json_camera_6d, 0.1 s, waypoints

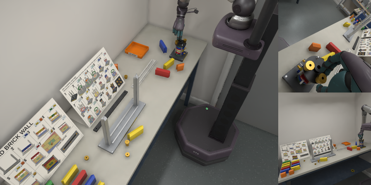R 299 -414 1807, 0 65 76, -23 74 -63, 28, tips 15 26 124, 24 69 125, 6 69 125, -10 40 66, -22 39 59. Base. Camera 1258, 0 -65 -76
{"arm": {"position": [0.299, -0.414, 1.807], "rotation": [0.974, 0.175, -0.146, -0.228, 0.742, -0.631], "gripper": 0.028, "thumb": [0.015, 0.026, 0.124], "index": [0.024, 0.069, 0.125], "middle": [0.006, 0.069, 0.125], "ring": [-0.010, 0.040, 0.066], "little": [-0.022, 0.039, 0.059]}, "base": [0.000, 0.000, 0.000]}

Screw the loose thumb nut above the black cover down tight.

{"arm": {"position": [0.299, -0.410, 1.809], "rotation": [0.973, 0.176, -0.146, -0.229, 0.742, -0.631], "gripper": 0.020, "thumb": [0.015, 0.030, 0.124], "index": [0.024, 0.065, 0.125], "middle": [0.006, 0.065, 0.125], "ring": [-0.010, 0.040, 0.066], "little": [-0.021, 0.039, 0.059]}, "base": [0.000, 0.000, 0.001]}
